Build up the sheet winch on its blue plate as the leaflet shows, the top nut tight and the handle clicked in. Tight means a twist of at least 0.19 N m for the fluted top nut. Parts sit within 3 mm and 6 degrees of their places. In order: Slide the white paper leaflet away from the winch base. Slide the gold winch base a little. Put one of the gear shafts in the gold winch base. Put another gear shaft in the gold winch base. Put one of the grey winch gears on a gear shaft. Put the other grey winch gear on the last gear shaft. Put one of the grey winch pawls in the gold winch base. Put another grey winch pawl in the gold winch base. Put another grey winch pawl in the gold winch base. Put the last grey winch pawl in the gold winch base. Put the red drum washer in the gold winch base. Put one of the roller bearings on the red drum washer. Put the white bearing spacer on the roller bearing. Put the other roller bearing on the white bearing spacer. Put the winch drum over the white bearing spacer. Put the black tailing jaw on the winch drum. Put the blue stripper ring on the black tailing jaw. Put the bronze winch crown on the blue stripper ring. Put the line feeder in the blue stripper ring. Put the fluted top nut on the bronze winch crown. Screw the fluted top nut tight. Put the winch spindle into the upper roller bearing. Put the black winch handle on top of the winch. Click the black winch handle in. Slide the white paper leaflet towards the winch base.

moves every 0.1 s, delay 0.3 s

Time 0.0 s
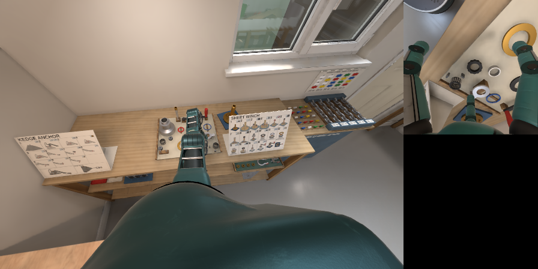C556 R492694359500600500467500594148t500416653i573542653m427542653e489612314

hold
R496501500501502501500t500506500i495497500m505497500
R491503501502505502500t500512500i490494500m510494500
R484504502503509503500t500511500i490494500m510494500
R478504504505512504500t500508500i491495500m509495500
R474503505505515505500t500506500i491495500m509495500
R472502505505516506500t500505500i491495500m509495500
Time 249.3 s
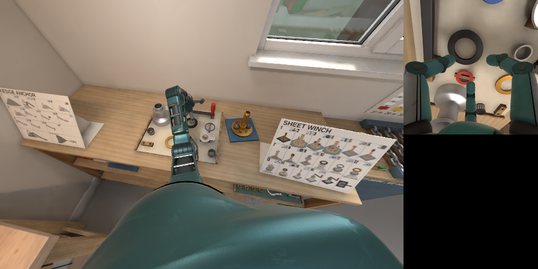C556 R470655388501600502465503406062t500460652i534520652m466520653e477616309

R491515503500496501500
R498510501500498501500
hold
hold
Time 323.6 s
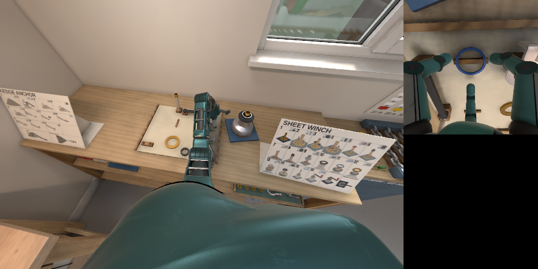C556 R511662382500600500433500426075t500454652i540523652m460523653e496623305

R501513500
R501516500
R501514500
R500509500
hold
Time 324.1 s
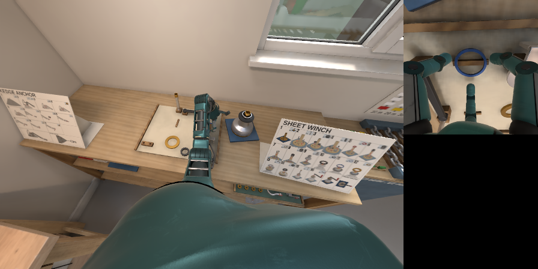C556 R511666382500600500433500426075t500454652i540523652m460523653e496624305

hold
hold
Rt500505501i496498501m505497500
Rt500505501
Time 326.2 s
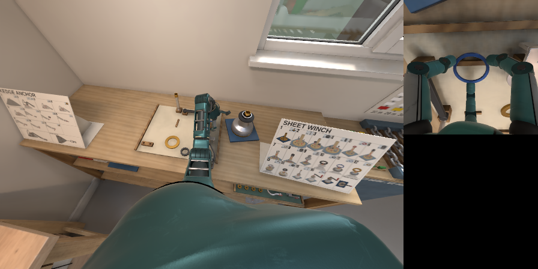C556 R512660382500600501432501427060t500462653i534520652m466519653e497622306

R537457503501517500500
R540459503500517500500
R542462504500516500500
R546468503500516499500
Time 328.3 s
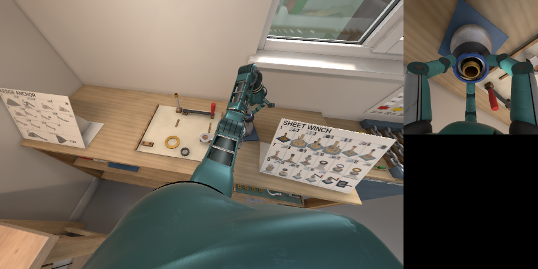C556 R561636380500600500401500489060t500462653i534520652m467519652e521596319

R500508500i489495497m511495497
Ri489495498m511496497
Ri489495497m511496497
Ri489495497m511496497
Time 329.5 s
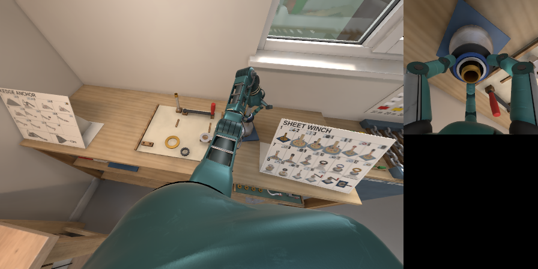C556 R561639380501600499401501489063t500461653i535520652m465520652e520597318

Rt500489500i509505500m490506500
R500500500t500487500i511507500m488507500
Rm492505500
Ri504502500
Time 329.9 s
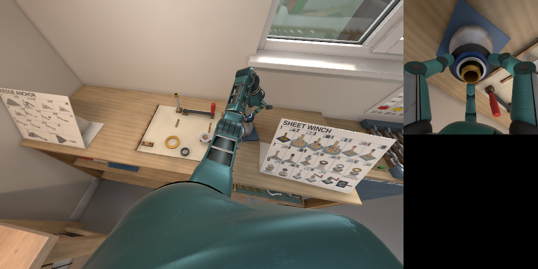C556 R561639380501600499401501489075t500454653i540523653m460523652e520597318

hold
Rt500499500
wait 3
R500498500
R500489500
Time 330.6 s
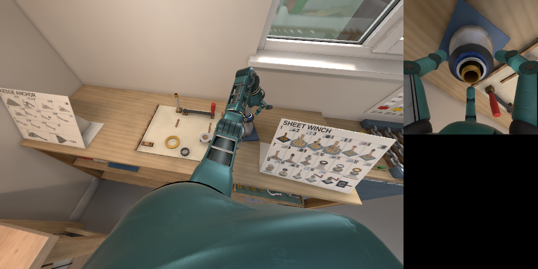C556 R561639380501600499401501489093t500445653i548527653m452527652e520597318

R499480500
R495476501500498499500
R488477502499494499500
R476479503499489498500
R464483503498485497500
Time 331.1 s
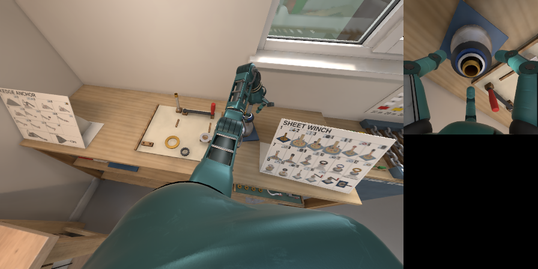C556 R561633380502600499401502488094t500445653i548527653m452527652e520595319

R452491501498483498500
R445498499498482499500
R443505496498481500500
R443510494498482501500
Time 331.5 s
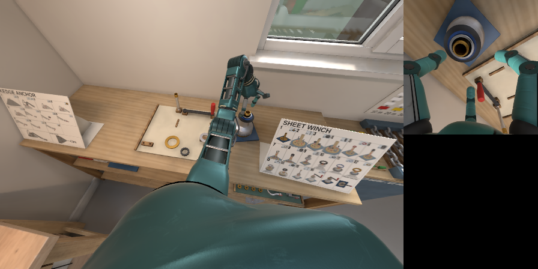C556 R547626381506600498405505469094t500445653i548527653m452527652e512599320

R444514491498483502500
R445516490499484502500
R446517487499483502500
R447518486499483502500
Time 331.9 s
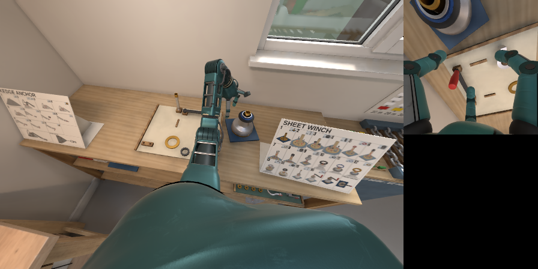C556 R524629379506600497416503446094t500445653i548527653m452528652e500609316

R447519484499483502500
R448520484499483502500
R449522483499483502500
R449523483499483502500
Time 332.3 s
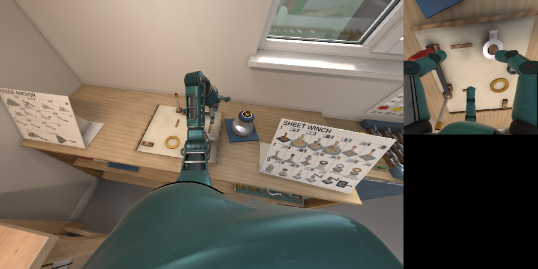C556 R501636373505600497432501427094t500445653i548527653m452528652e490619309

R449523482500482502500
R450524481500482501500
R451525480500483502500
R453525480501483502500
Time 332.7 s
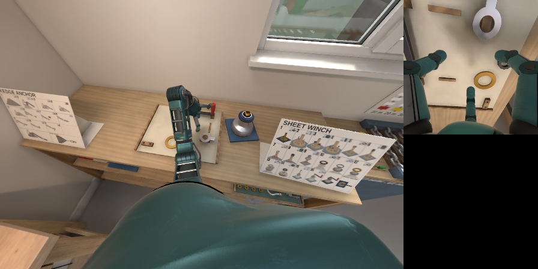C556 R480646366503600498452500412094t500445653i548527653m452528652e481627300

R459524481501485502500
R466522483501488502500
R477519488500492502500
R487516492500495501500
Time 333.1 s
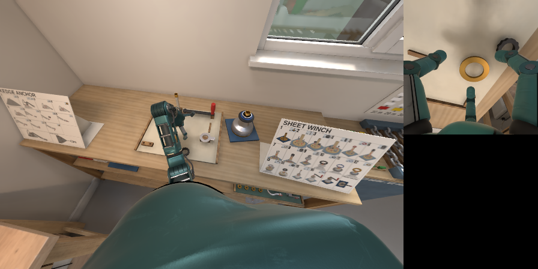C556 R461656358502600499474500403094t500445653i548527653m452528652e476633290

R495510497
hold
R500501500
hold
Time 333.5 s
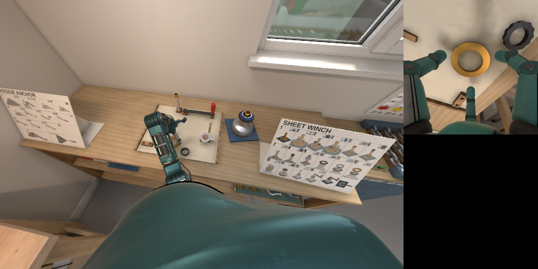C556 R454662355501600500482500402094t500445653i548527653m452528652e475636285

R500500500
hold
R500503501
R500508501500499501500
R500513500
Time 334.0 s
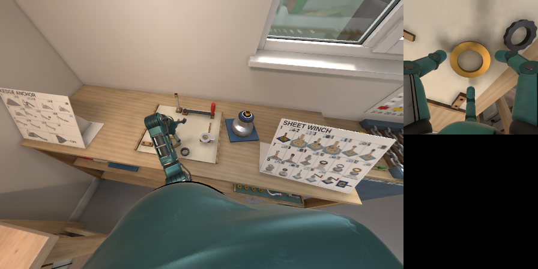C556 R454663355501600500482500402094t500445653i548527653m452528652e475636285

R500514500
R500511500
hold
hold
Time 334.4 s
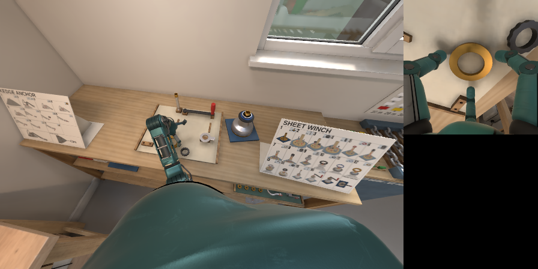C556 R454667355500600500483500401094t500445653i548527653m452528652e476637283

hold
Rt500505500i495497500m505497500
Rt500511500i490494500m510494500
Rt500512500i490494500m510494500
Rt500501500i498499500m502499500
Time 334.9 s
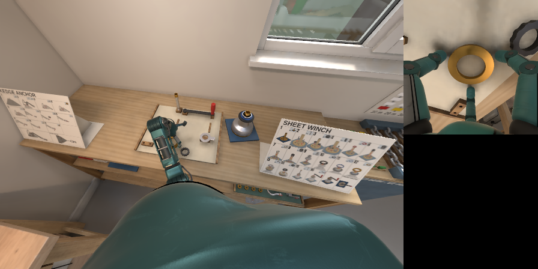C556 R454668355500600500483500401091t500446653i547527653m453527652e476637283

Rt500506499i491495499m508495499
Rt500508498i490494498m510494498
Rt500509498i489494498m510494498
Rt500506499i489494498m511494498
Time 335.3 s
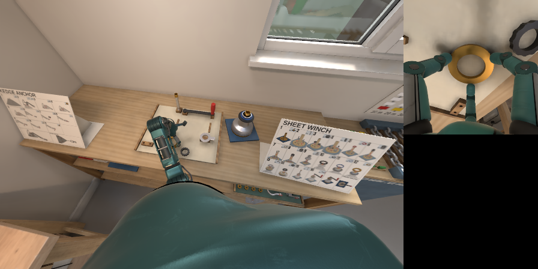C556 R454668355500600500483500401074t500454653i539523653m461522652e476637283

Rt500506499i488493497m512493497
Rt500507499i487492497m513492497
Rt500508499i486492497m515492497
Rt500509498i484491496m516491496
Rt500510498i483490496m517490496
Rt500511497i482490495m518490495
Rt500512497i481489495m519489495
Rt500513497i480488494m520488494
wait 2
R500501500
R500498500
R500489500
R500479501
R502474503501502500500
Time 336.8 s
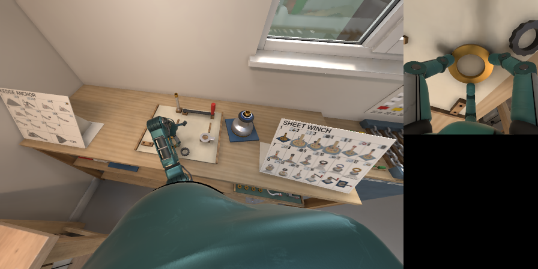C556 R454668355500600500483500401068t500459652i537522652m462522652e476637283

R507476506500504500500
R517478513499508500500
R526480520499513500500
R533481525499517499500
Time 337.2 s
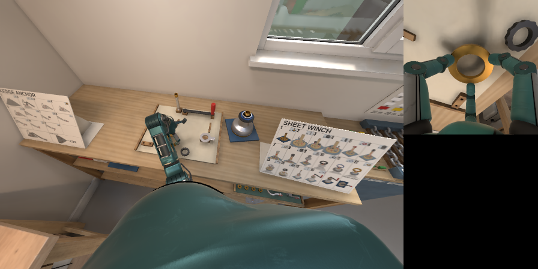C556 R455660355500600500481500402068t500459652i537522652m462522652e475635286

R538480528499519499500
R542480528499520499500
R543481527500520499500
R543483525500518499500
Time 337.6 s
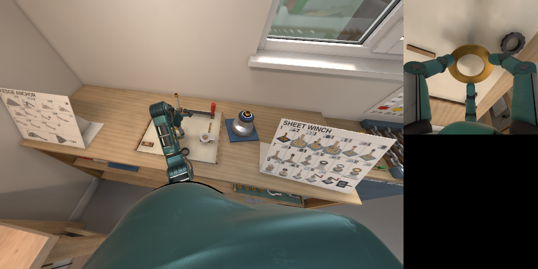C556 R466652364500600498463499407068t500459652i537522652m462522652e477629297

R540484523501517499500
R533488517501513499500
R523491511501509499500
R512495505
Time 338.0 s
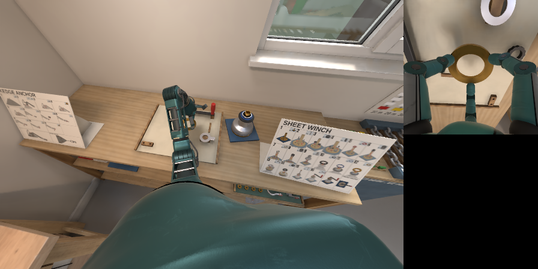C556 R483645375500600497439498421068t500459652i537522652m462522652e483620307

R504497502500502500500
hold
hold
hold
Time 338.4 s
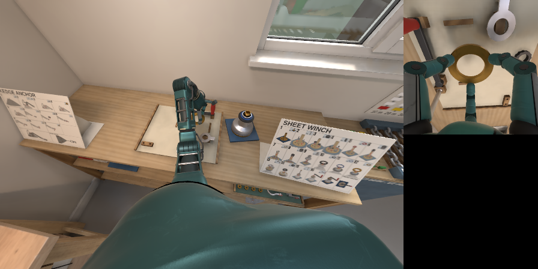C556 R492643379501600498431499428068t500459652i537522652m462522652e485617310

hold
R499499499
hold
hold
hold
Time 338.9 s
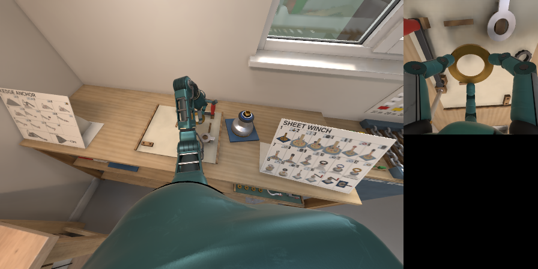C556 R492642379501600498430499428068t500459652i537522652m462522652e485617310

R500497500
R500491500e500492500
R500481500e500483500
R500474500e500477500
R500473499e500477501
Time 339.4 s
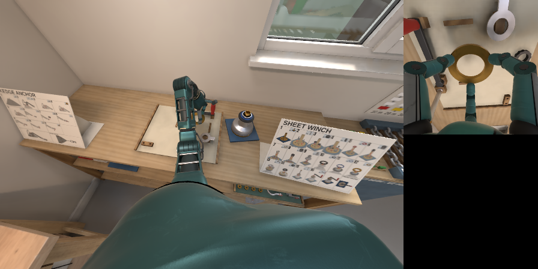C556 R492642379501600498430499428068t500459652i537522652m462522652e485617310

R500476499e500479500
R500478499e500480500
R500483500e500481499
R500490500e500486497
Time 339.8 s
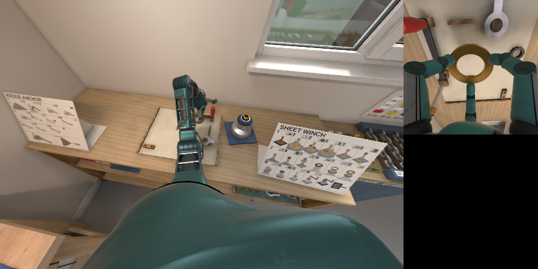C556 R492641379501600498430499428068t500459652i537522652m462522652e485617311

hold
hold
hold
hold
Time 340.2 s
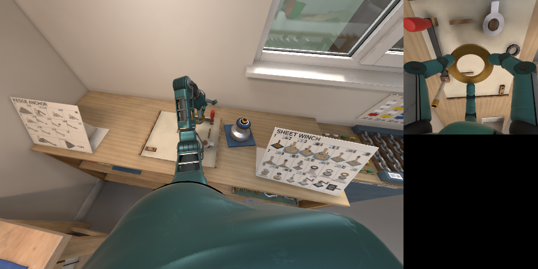C556 R492643379501600498430499428068t500459652i537522652m462522652e485617310

hold
B500500492
B500500476
B500500457
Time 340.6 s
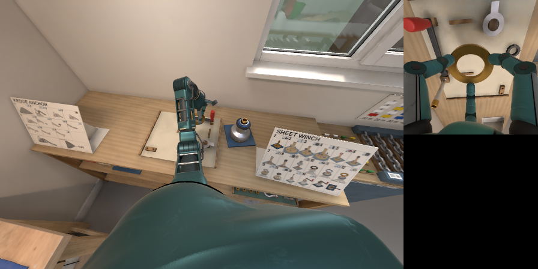C556 R492643379501600498430499428068t500459652i537522652m462522652e485617310

R502499500 B500500443
R503499500 B500500436
B500500439
B500500449
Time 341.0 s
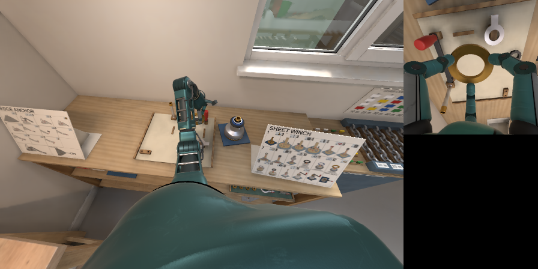C556 R492643379501600498430499428068t500459652i537522652m462522652e486617310

B500500466
R498498499 B500500485
R497499500
R497499500
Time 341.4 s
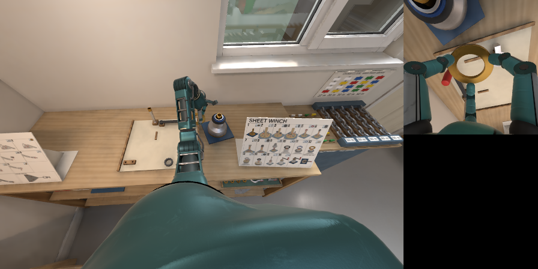C556 R492643379500600498430499428068t500459652i537522652m462522652e485617310

hold
hold
hold
R508496503500503500500
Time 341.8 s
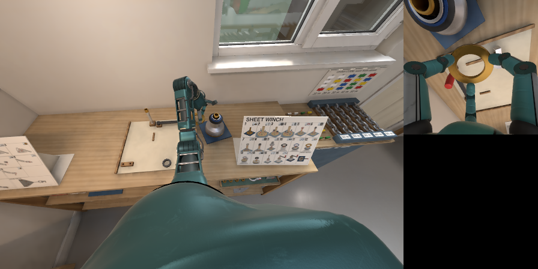C556 R491643379501600498430499428068t500459652i537522652m462522652e486617310

R517493508500507500500
R527491513501511500500
R535492515501514500500
R541494516501516500500
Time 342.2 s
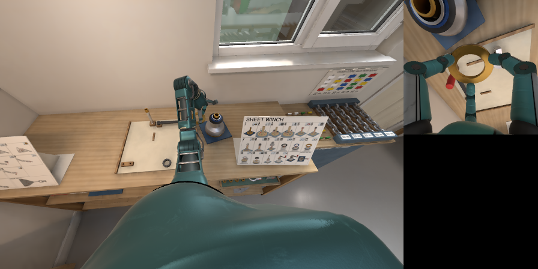C556 R495641380501600498427499431068t500459652i537522652m462522652e487615312

R543498516501517500500
R538501514501516500500
R531504510501514500500
R522508507501510499500
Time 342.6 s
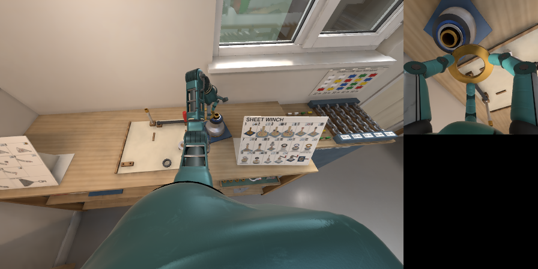C556 R510640387500600499414499449068t500459652i537522652m462522652e494608317

R514512504501507499500
R507515501
R503515500501502500500
R500510499
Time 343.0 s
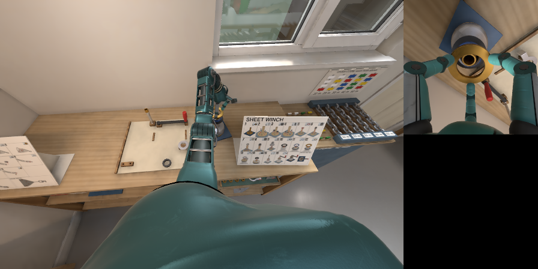C556 R520643390500600500407500463068t500459652i537522652m462522652e499603320

R500503500500500500500
hold
hold
hold
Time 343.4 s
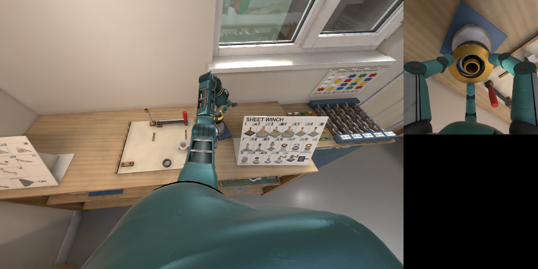C556 R521648390500600500407500465068t500459652i537522652m462522652e499604319

hold
R498503499
R496506498
R496508498
R498507499
hold
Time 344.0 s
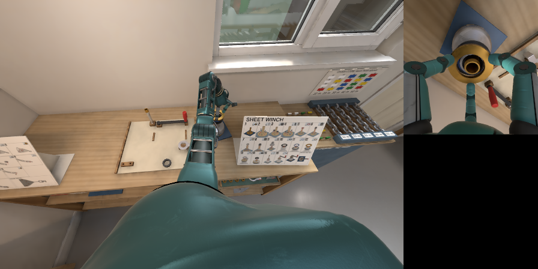C556 R521649390500600500407500464068t500459652i537522652m462522652e499605319

R500501500
hold
hold
R500500499
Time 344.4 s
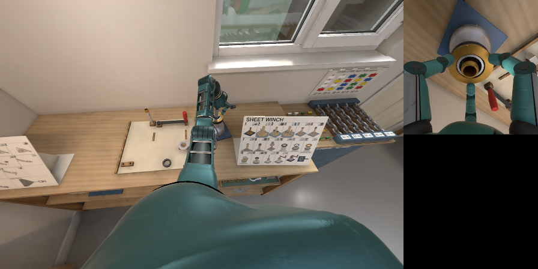C556 R520652390500600500407500464068t500459652i537522652m462522652e498605319

Rt500507499i487492497m514492497
Rt500496500i499500499m501499499
R500498500t500488500i508505500m492505500
Rt500487500i510506500m490506500
hold
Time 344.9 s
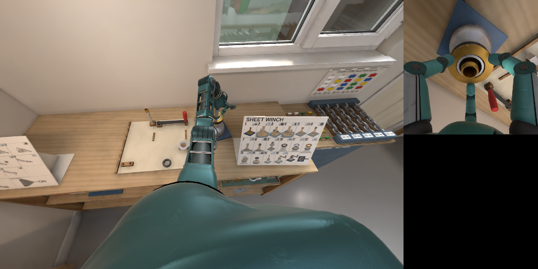C556 R520652390500600500407500464068t500459652i538522652m462522652e499606318

Ri504502500m496502500
hold
hold
hold
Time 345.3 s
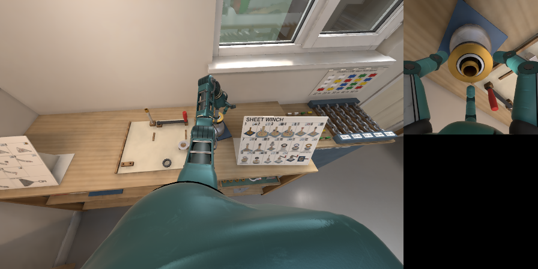C556 R520651390500600500407500464091t500446652i547527652m453527652e499605319

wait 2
R500499500
R500494500
R500487500
R500484500
R500486500
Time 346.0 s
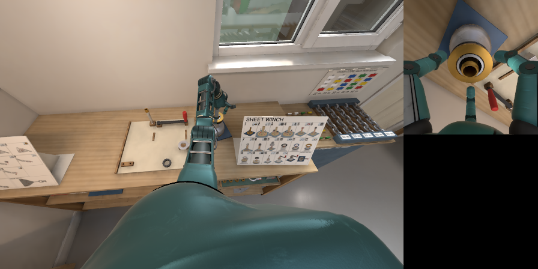C556 R520651390500600500407500464092t500446652i547527652m453527652e499605319

R500492500
R500497500
hold
hold
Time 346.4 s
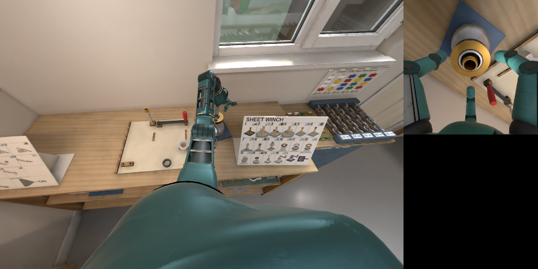C556 R520645390500600500407500464092t500446652i547527652m453527652e499604320

R493493497500499500500t500505500i496497500m504497500
R484485494500497498500
R472483489500494497500t500505500i496497500m504497500
R462488483500493497500t500505500i496497500m504497500
R455499477500492499500t500505500i496498500m504498500
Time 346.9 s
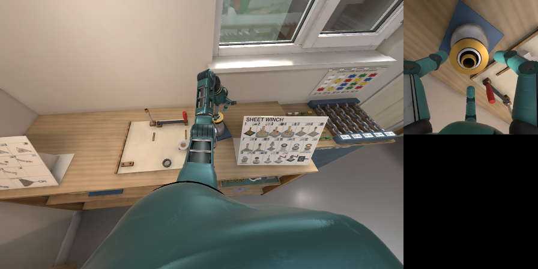C556 R517642389501600500407501463085t500449652i544525652m456525652e497605319

R453509473499491500500t500504500i494497500m506497500
R455519470499491501500t500501500i498499500m502499500
R457524469499492501500t500505499i494497499m506497499
R460529468499492502500t500500501i501500500m499500500
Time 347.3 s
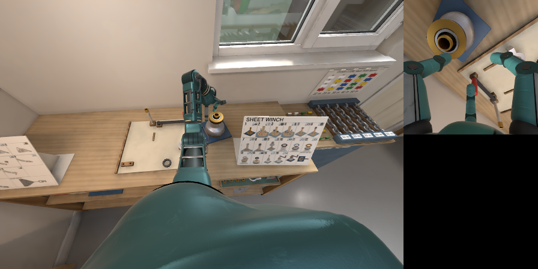C556 R500641380503600501412503452074t500455652i539523652m461523652e488614313

R462531468499491502500t500499500
R465535469499491502500
R467536470499491501500t500499500
R472536474499492501500
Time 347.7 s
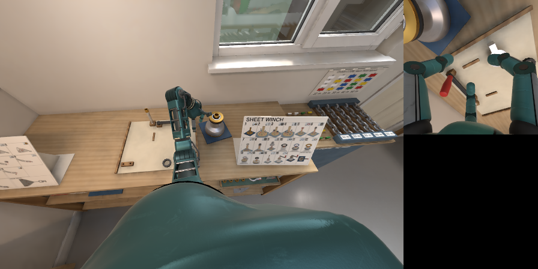C556 R483652367502600501419502442070t500456653i538522652m462522652e481627300

R478533478500493501500
R486528485500495501500
R492521492500497501500
R497512497
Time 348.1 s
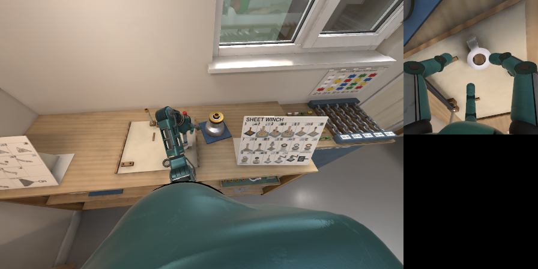C556 R471667356501600500426501433073t500455652i539522652m461522652e478635287

R499505499
hold
hold
hold
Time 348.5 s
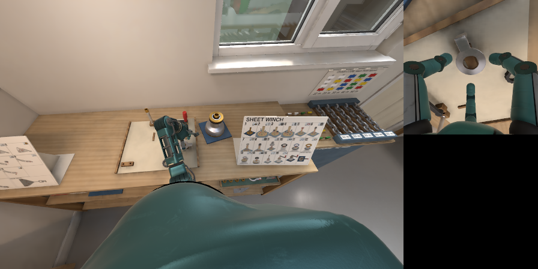C556 R469673354500600500428500431073t500455652i539522652m461522652e478637284

hold
hold
R501500501
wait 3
R500506499
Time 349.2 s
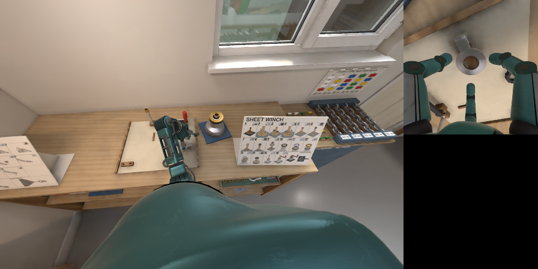C556 R469673354500600500428500431073t500455652i539522652m461522652e478637284

R500513499
R500516499
R500514499
R500509500
hold
